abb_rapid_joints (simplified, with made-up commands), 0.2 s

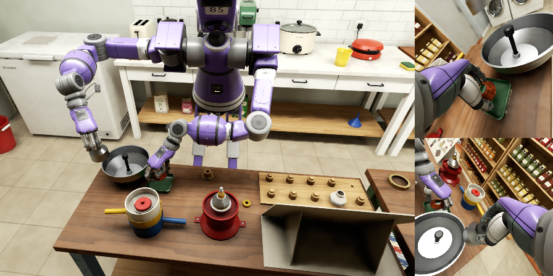R joints 85 94 -61 105 110 -52 -32, 444 -407 233, 0 0 -100, 81 58 0, 31, tips 15 23 124, 21 69 125, 4 69 125, -13 64 122. L joints 85 2 -91 93 27 -65 52, 411 -202 59, 1 -1 -100, -70 72 -1, 54, tips 15 -11 125, 24 -80 125, 7 -81 125, -10 -41 62. Torso joints 402. Base. Camera 1124 70 827, -78 -8 -62, -10 99 0
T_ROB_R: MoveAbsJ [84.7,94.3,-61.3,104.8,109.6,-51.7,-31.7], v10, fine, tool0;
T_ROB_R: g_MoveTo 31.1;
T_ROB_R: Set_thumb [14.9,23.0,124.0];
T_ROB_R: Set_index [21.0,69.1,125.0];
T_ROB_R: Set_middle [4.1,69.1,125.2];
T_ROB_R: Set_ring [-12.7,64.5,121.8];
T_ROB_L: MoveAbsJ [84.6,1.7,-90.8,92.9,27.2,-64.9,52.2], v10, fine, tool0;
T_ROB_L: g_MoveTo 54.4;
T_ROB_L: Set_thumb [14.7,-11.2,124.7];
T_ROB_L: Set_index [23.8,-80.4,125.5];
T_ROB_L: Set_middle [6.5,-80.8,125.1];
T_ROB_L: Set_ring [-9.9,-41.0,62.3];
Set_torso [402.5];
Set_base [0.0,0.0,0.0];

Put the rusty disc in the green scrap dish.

T_ROB_R: MoveAbsJ [84.7,94.4,-61.3,104.8,109.6,-51.8,-31.6], v10, fine, tool0;
T_ROB_R: g_MoveTo 16.1;
T_ROB_R: Set_thumb [16.4,38.0,120.3];
T_ROB_R: Set_index [20.8,59.7,123.0];
T_ROB_R: Set_middle [4.7,63.2,123.0];
T_ROB_R: Set_ring [-12.8,65.2,121.9];
T_ROB_L: MoveAbsJ [82.9,1.3,-91.5,90.5,25.6,-62.8,52.1], v50, fine, tool0;
T_ROB_L: g_MoveTo 39.5;
T_ROB_L: Set_thumb [14.7,-14.0,124.7];
T_ROB_L: Set_index [23.7,-79.3,125.4];
T_ROB_L: Set_middle [6.6,-79.0,124.8];
T_ROB_L: Set_ring [-9.9,-41.2,62.9];
Set_base [0.1,-0.1,0.0];
